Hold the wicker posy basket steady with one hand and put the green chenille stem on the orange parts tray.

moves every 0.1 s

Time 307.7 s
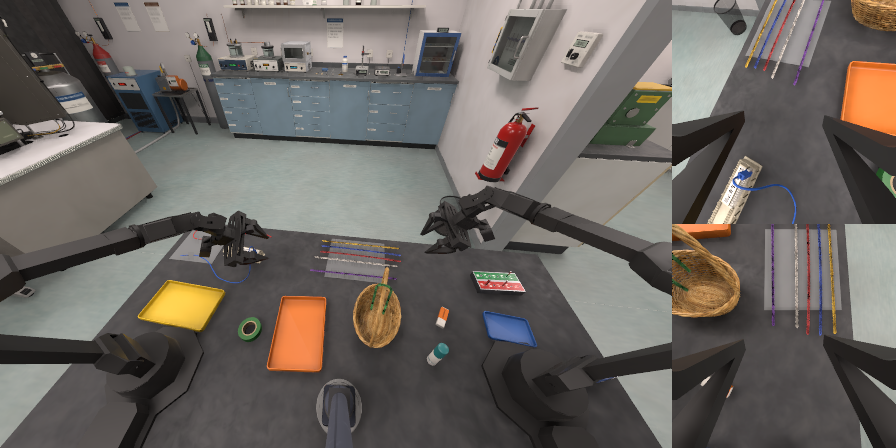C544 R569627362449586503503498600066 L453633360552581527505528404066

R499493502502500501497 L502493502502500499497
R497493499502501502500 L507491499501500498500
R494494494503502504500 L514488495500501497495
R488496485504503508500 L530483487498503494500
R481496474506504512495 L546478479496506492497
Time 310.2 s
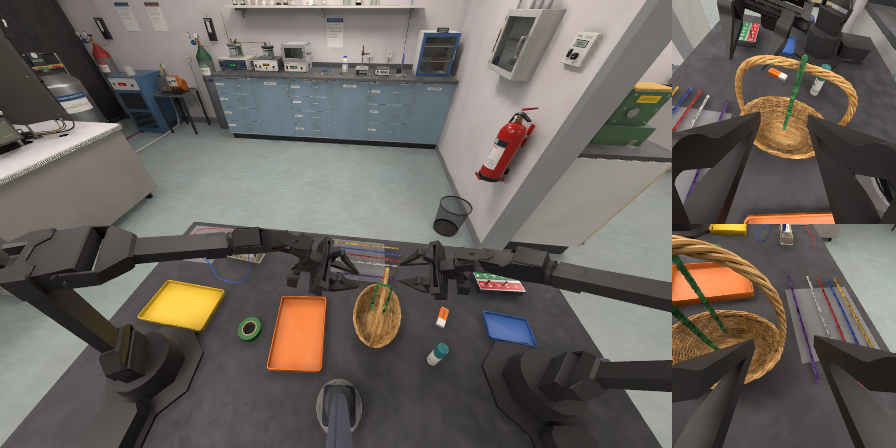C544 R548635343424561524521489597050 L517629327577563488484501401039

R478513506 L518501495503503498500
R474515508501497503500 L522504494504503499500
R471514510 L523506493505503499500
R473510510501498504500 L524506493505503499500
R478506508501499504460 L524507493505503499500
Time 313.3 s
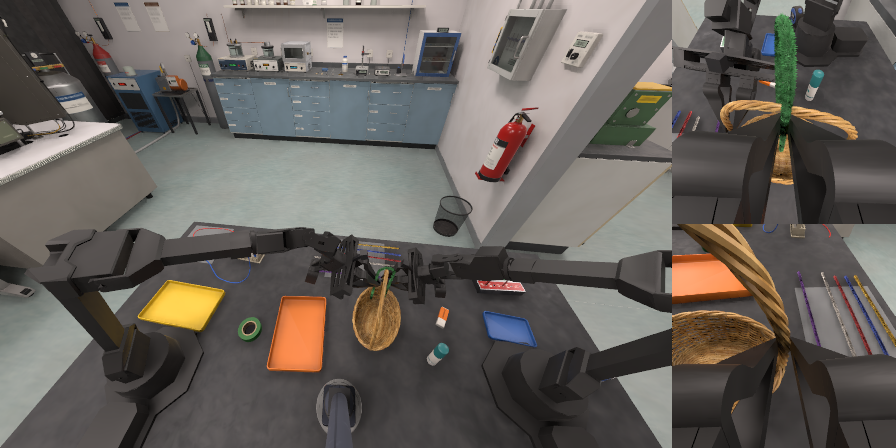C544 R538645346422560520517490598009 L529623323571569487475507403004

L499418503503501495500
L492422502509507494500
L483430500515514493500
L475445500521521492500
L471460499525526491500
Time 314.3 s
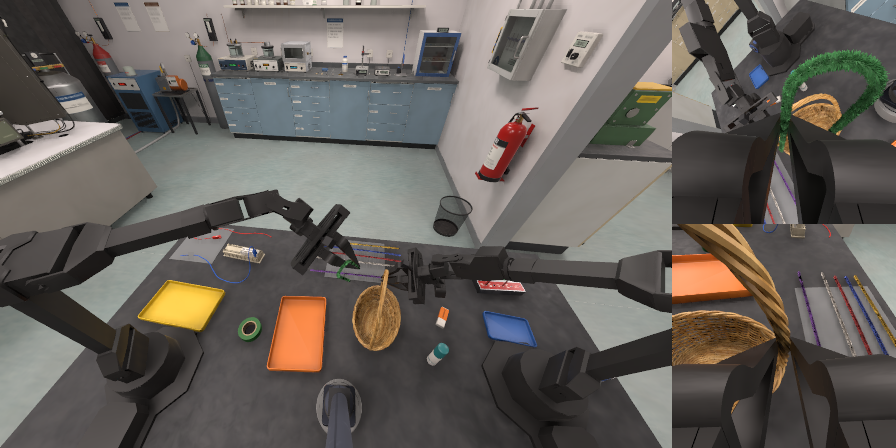C544 R538645346422560520517490598009 L515604321570569481434552446004

L472495497526529490500
L473497496526529490500
L474499497525529489500
L475500497525529489500
L476501497525529489500
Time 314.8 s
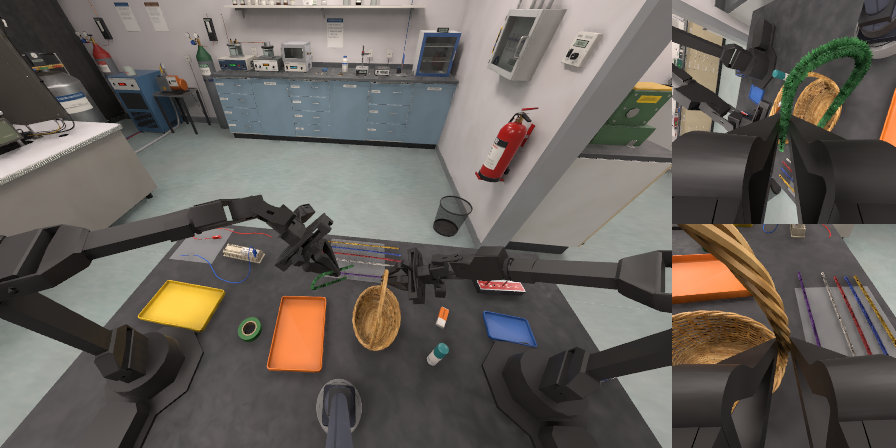C544 R538645346422560520517490598009 L505608320568569475430571506004

L477503497525529489500
L478504496525529488500
L479506496525529488500
L480508497524529488500
L481509497524529488500
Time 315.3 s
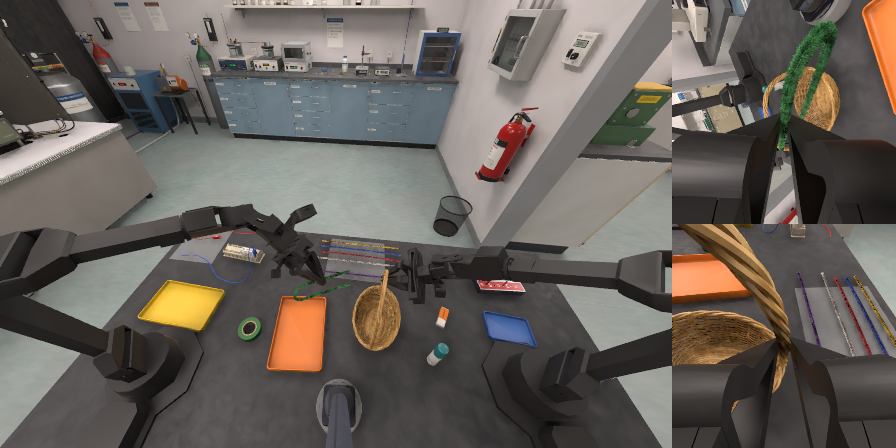C544 R538645346422560520517490598009 L497615318565570471453567557004

L482509498524529487500
L483510498524530487500
L483511498524530486500
L485513498523529486500
L486514499523529486500
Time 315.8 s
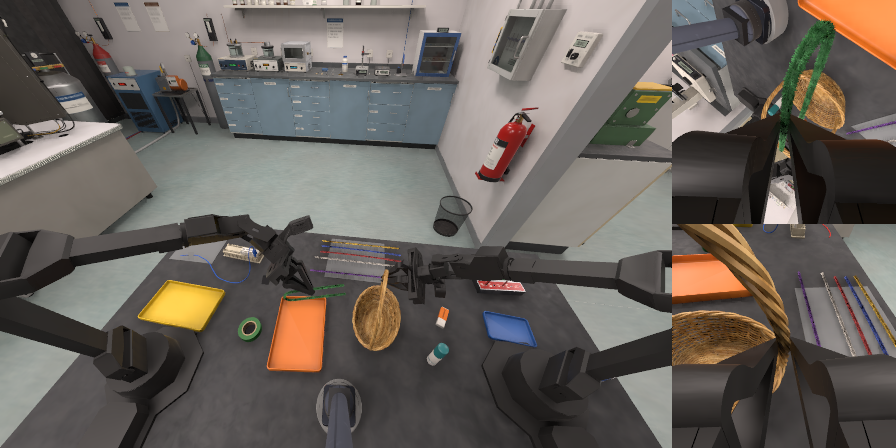C544 R538645346422560520517490598009 L491623317562571466492549587004

L488515499523529486500
L489516500523529485500
L490518500522529485500
L490520501522529486500
L492522501522529486500
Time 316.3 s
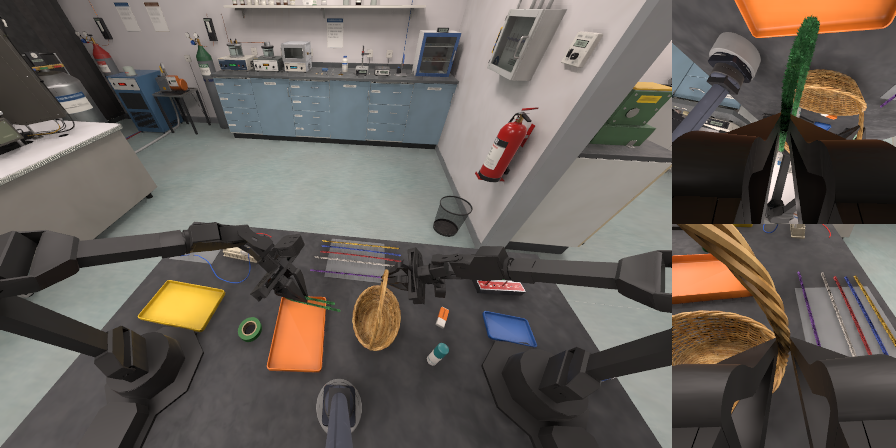C544 R537645346422560520517490598009 L485633317560571462544512589004

L493522501521529486500
L495522500521529486500
L496522501520529485500
L496524501520529485500
L496526502519528486500
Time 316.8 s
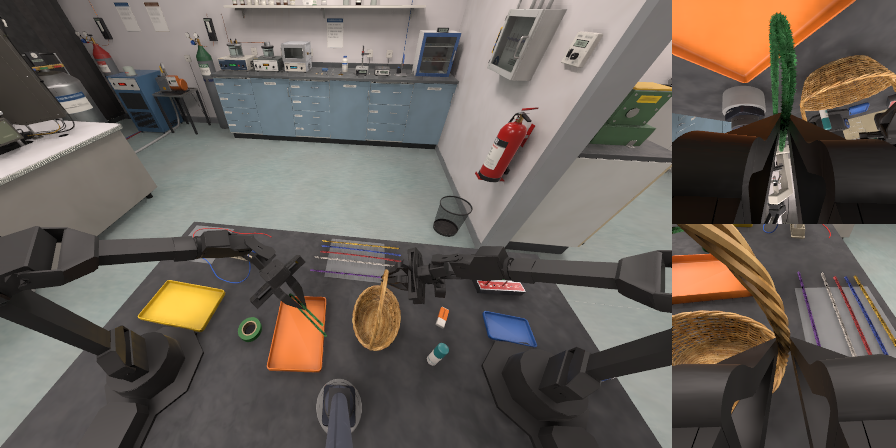C544 R537645346422560520517490598009 L483642316556571458574479564004

L497529502516524488500
L499529502513519490500
L500525502509512492500
L500519502505507495500
L501511502503503497500
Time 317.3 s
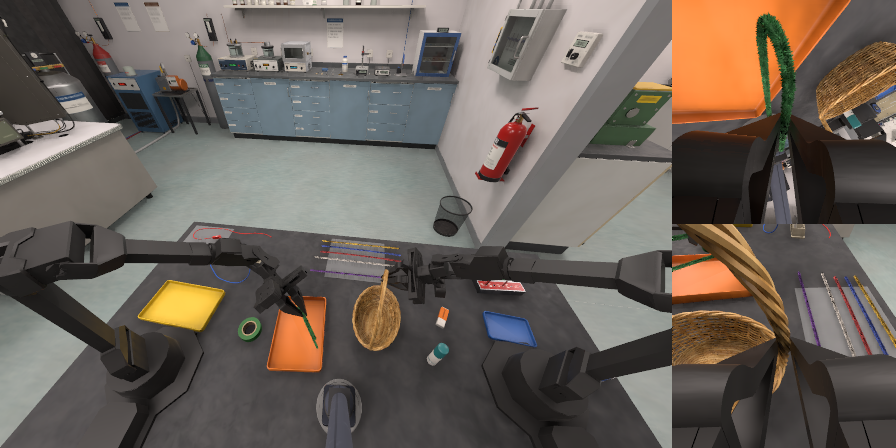C544 R537645346422560520517490598009 L482654316554572456584459535004

hold
hold
hold
L501497501
hold
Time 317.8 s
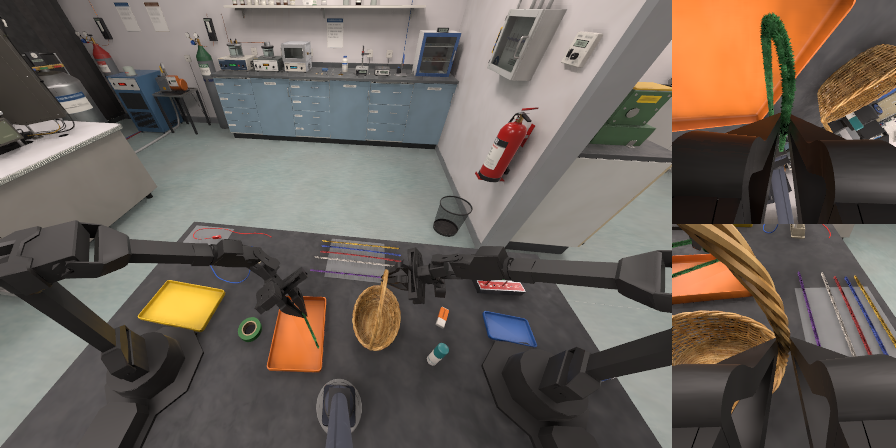C544 R537645346422560520517490598009 L482655316554572456584458535004

hold
hold
hold
hold
hold
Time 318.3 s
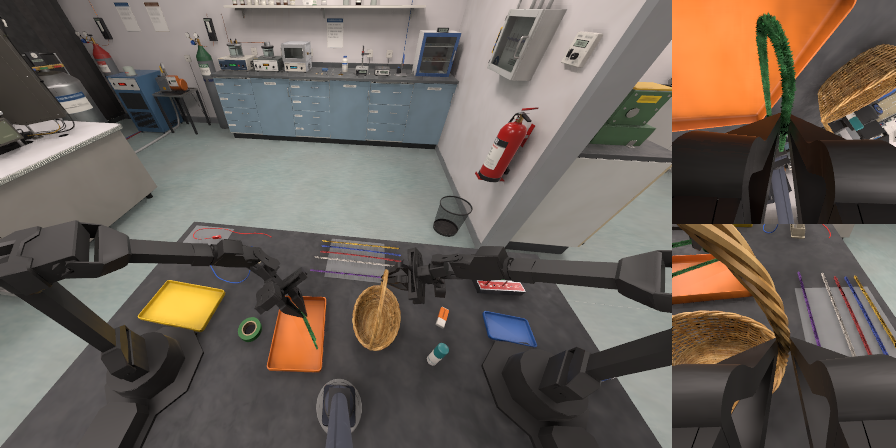C544 R537645346422560520517489598009 L482655316554572456584459535004

hold
hold
hold
hold
hold
hold
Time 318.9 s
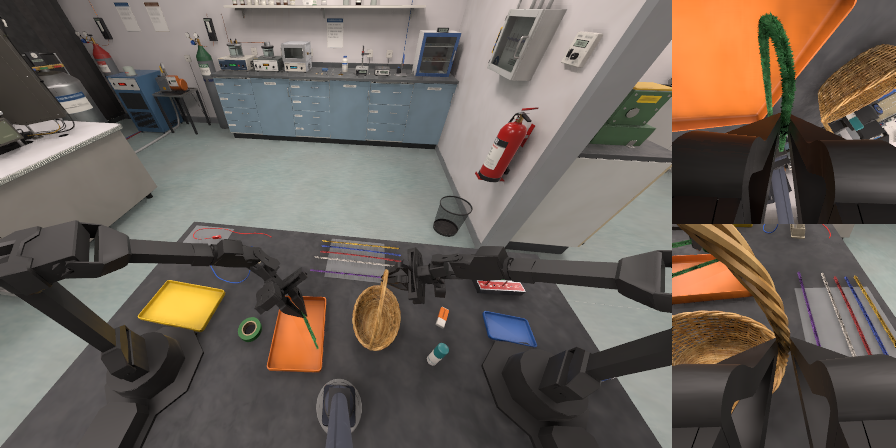C544 R537645346422559520517489598009 L482655316554572456584459535004

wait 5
L499499501
L497503500500500500500
L493508498500499501500
L490513496500499502500
L487517495500499503500
